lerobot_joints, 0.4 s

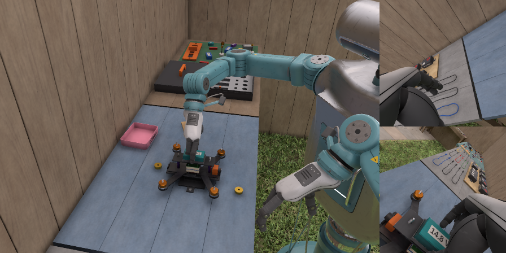R joints 85 58 -73 105 95 -60 -21, 516 -201 110, 0 0 -100, 44 90 0, 30, tips 15 16 124, 15 78 126, 7 43 74. L joints 92 50 -55 140 69 -108 78, 425 187 227, 0 0 -100, -100 0 0, 96, tips 15 12 123, 21 -106 124, 4 -106 125. Torso joints 229. Base. Camera 737 564 744, -22 -80 -55, -97 25 1
{"right_j1.pos": 85.2, "right_j2.pos": 57.6, "right_j3.pos": -73.0, "right_j4.pos": 105.1, "right_j5.pos": 94.8, "right_j6.pos": -60.4, "right_j7.pos": -21.0, "right_grip.pos": 31, "right_thumb_x.pos": 14.9, "right_thumb_y.pos": 15.5, "right_thumb_z.pos": 124.4, "right_index_x.pos": 15.4, "right_index_y.pos": 78.1, "right_index_z.pos": 125.6, "right_middle_x.pos": 6.6, "right_middle_y.pos": 43.3, "right_middle_z.pos": 74.1, "left_j1.pos": 92.4, "left_j2.pos": 50.3, "left_j3.pos": -55.3, "left_j4.pos": 140.3, "left_j5.pos": 69.1, "left_j6.pos": -108.4, "left_j7.pos": 77.8, "left_grip.pos": 100, "left_thumb_x.pos": 15.2, "left_thumb_y.pos": 12.0, "left_thumb_z.pos": 123.1, "left_index_x.pos": 21.2, "left_index_y.pos": -105.7, "left_index_z.pos": 124.2, "left_middle_x.pos": 4.1, "left_middle_y.pos": -106.2, "left_middle_z.pos": 125.3, "t1.pos": 228.8, "forward.pos": 0.0, "left.pos": 0.0, "turn_left.pos": 0.0}

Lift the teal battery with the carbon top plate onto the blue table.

{"right_j1.pos": 85.2, "right_j2.pos": 57.6, "right_j3.pos": -73.1, "right_j4.pos": 105.1, "right_j5.pos": 94.8, "right_j6.pos": -60.4, "right_j7.pos": -20.9, "right_grip.pos": 22, "right_thumb_x.pos": 14.9, "right_thumb_y.pos": 22.5, "right_thumb_z.pos": 124.4, "right_index_x.pos": 15.4, "right_index_y.pos": 73.1, "right_index_z.pos": 125.7, "right_middle_x.pos": 6.6, "right_middle_y.pos": 43.3, "right_middle_z.pos": 74.2, "left_j1.pos": 92.4, "left_j2.pos": 50.3, "left_j3.pos": -55.3, "left_j4.pos": 140.3, "left_j5.pos": 69.1, "left_j6.pos": -108.4, "left_j7.pos": 77.8, "left_grip.pos": 100, "left_thumb_x.pos": 15.2, "left_thumb_y.pos": 12.0, "left_thumb_z.pos": 123.1, "left_index_x.pos": 21.2, "left_index_y.pos": -105.7, "left_index_z.pos": 124.2, "left_middle_x.pos": 4.1, "left_middle_y.pos": -106.2, "left_middle_z.pos": 125.3, "t1.pos": 228.8, "forward.pos": 0.0, "left.pos": 0.0, "turn_left.pos": 0.0}
